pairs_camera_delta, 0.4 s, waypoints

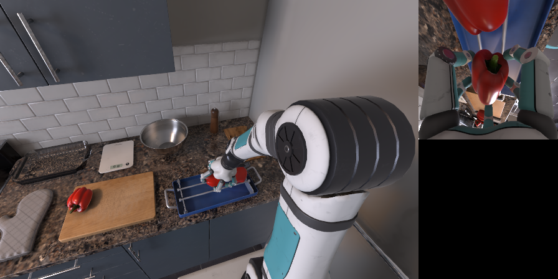R 30 172 806, -27 55 79, -63 52 -58, 80, tips 0 -51 146, 52 -15 146, 24 32 146, -30 44 146, -39 -12 146. Base. Head -16 41. Camera 1677, 0 -75 -66

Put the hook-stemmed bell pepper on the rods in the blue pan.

position x=-46 y=-30 z=-59 rotation rx=-0.5 ry=+0.0 rz=+0.0 grip=+24 thumb thumb_x=+0 thumb_y=-9 thumb_z=+0 index index_x=+6 index_y=-4 index_z=+0 middle middle_x=+11 middle_y=+15 middle_z=+0 ring ring_x=-6 ring_y=+6 ring_z=+0 little little_x=-16 little_y=-5 little_z=+0 | base forward=+0 left=+0 turn_left=+0.0
